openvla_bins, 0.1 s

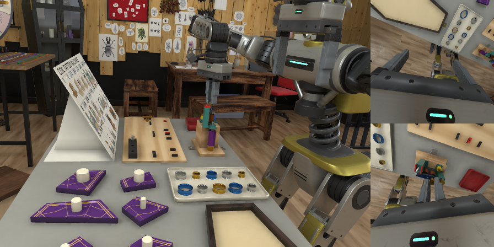R 85 -78 976, -7 95 30, -62 -27 73, 12. L 212 -94 562, -7 95 30, -35 -31 89, 110. Base. Camera 383, 7 -95 -30

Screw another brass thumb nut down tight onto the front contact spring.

128 130 129 128 128 128 0 128 128 128 128 128 128 255 128 128 128
